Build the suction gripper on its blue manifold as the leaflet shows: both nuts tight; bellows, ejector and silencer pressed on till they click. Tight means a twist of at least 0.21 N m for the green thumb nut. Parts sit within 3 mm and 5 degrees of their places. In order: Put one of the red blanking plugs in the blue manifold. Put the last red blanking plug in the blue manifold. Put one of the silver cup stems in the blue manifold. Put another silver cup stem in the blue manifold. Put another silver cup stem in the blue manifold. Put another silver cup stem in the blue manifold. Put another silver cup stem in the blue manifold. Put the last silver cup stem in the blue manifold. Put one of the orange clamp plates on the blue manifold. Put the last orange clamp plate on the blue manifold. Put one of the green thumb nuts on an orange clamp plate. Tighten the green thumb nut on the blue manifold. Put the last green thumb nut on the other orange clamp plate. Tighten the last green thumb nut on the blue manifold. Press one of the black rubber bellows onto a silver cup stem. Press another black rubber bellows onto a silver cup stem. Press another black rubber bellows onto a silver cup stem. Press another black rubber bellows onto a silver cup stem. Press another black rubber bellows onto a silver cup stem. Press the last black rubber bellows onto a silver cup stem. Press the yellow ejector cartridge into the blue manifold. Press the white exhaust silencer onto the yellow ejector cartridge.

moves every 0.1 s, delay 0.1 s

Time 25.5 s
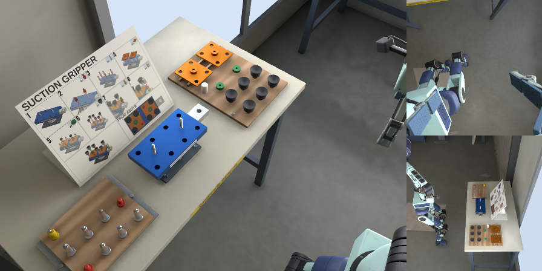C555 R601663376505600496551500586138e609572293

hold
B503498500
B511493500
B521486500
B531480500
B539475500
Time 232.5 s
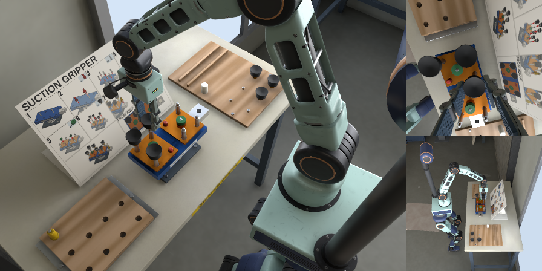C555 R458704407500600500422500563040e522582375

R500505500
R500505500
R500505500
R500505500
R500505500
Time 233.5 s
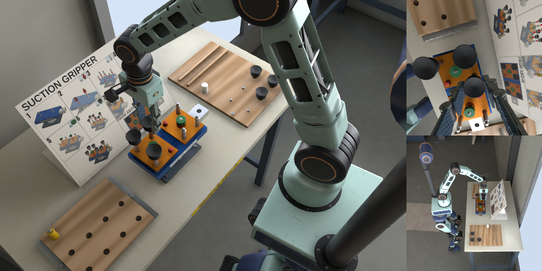C555 R458707407500600500422500563040e520583376

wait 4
R500500500
R500499500
hold
hold
R500499500500499500516
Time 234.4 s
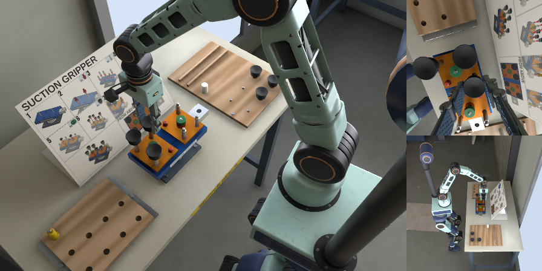C555 R458707407500600500422500563040e521582376

hold
R500499500500500500500
hold
hold
hold
R500494500
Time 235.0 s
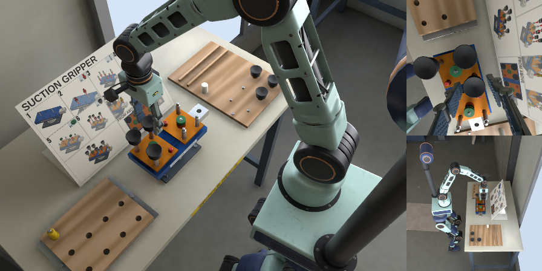C555 R458707407500600500422500562056e521582376

R500483500
R503471502
R510461506
R521464513
R535480521
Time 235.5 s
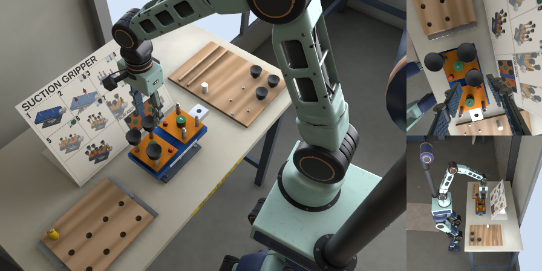C555 R460693409500600500422500562056e530577373

R543496527
R547504530
R546509529
R545513528
R544515528
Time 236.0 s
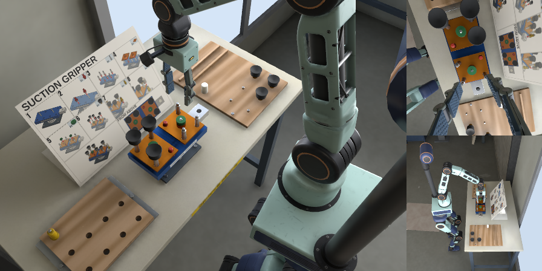C555 R482692422500600500422500562056e539575373

R544516528
R544517527
R543519527
R543521527
R542521527
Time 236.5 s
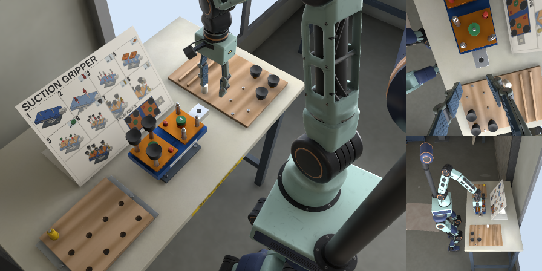C555 R508702439500600499422500562056e543576381

R542521526
R542523526
R541524526
R541526526
R539527525
